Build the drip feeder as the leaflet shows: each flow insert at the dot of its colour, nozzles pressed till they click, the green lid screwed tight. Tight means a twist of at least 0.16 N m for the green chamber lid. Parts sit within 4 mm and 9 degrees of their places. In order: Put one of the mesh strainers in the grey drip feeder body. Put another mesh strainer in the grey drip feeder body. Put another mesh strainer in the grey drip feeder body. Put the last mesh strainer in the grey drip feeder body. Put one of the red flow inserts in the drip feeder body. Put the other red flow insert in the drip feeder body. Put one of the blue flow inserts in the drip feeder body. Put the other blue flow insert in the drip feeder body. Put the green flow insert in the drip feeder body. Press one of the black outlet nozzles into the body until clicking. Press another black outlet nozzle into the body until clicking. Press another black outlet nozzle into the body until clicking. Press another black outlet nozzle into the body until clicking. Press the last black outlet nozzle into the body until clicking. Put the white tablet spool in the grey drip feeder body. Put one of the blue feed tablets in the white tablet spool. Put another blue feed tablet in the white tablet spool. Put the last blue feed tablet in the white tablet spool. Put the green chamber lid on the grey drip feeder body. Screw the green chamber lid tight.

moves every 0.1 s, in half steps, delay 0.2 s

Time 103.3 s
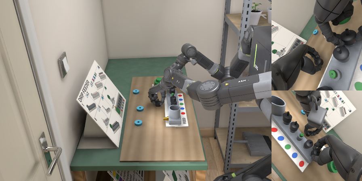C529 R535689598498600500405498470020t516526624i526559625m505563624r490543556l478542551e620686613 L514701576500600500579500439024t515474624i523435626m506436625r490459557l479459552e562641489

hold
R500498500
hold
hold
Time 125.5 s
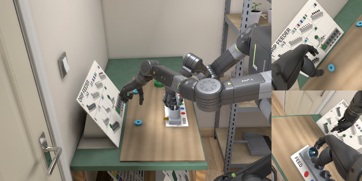C529 R532680536500600500408500461038t515519624i524572625m507573626r490543556l478542551e588676602 L482672535500600500592500461062t515492625i524415626m506415625r490460566l479461560e555626464

R459486570502504499500i500507500
R445502591500508500500r500500504
R441514597500508500500r500500502l500500502
R441520599500508500500r500500502
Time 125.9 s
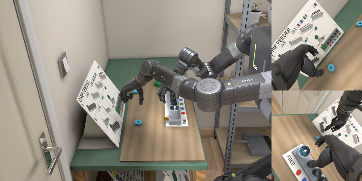C529 R527676546500600500407500463061t515508624i524585625m507585626r490541562l479540556e587673605 L482672535500600500592500461062t515492625i524415626m506415625r490460566l479461560e555626464

R441520599500506500500r500500502l500500502
R443520598501506502500r500500502
R443520596501506502500
R441520597501508502500r500499501l501500501
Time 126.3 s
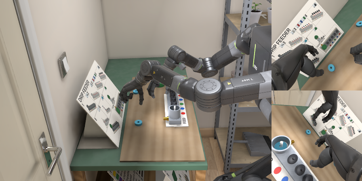C529 R515680565500600500406500467062t515508624i524585625m507585626r490541565l478540558e590670615 L482672536500600500592500461062t515492625i524415626m506415625r490460566l479461560e555626464

R441518597500508500500
R441518597500508500500
R443518596501506502500
R441520599501506502500
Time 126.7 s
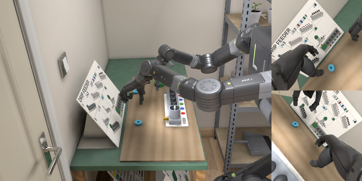C529 R503684584501600499404500471062t515508624i524585625m507585626r490540566l479539559e591667621 L482672536500600500592500461062t515492625i524415626m506415625r490460566l479461560e555626464

R443520596501508502500
R445516591501508502500
R450514586503506501500
R460512565503504501500
